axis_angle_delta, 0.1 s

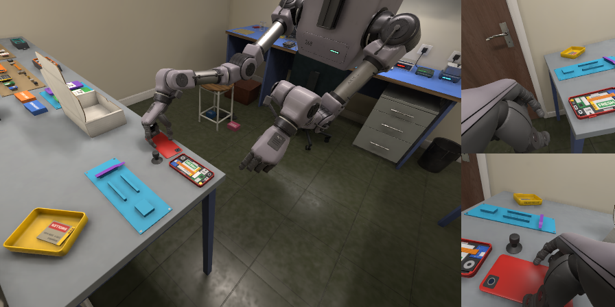R 735 -127 15, -6 39 -92, 100 3 -5, 32, tips 15 14 124, 23 78 126, 5 44 68, -11 40 61, -27 38 55. L 600 192 90, 17 -33 -93, -90 -43 -1, 12, tips 15 -27 124, 22 -66 125, 5 -43 75, -11 -40 66, -27 -38 59. Base. Camera 932 494 521, -49 -56 -67, -80 60 8

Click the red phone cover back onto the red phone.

right position: 0.0 0.4 2.3; rotation: -0.04 -0.95 0.30 0.1; gripper: 1.7; thumb: 0.1 1.1 -0.1; index: -0.1 -1.1 -0.2; middle: 0.0 0.0 -0.3; ring: 0.0 0.1 -0.3; little: 0.0 0.0 -0.2
left position: 0.0 0.0 0.0; gripper: 1.3; thumb: 0.0 0.1 0.0; index: 0.0 0.0 0.0; middle: 0.0 0.0 0.0; ring: 0.0 0.0 0.0; little: 0.1 0.0 0.0
base: 0.0 0.0 0.0
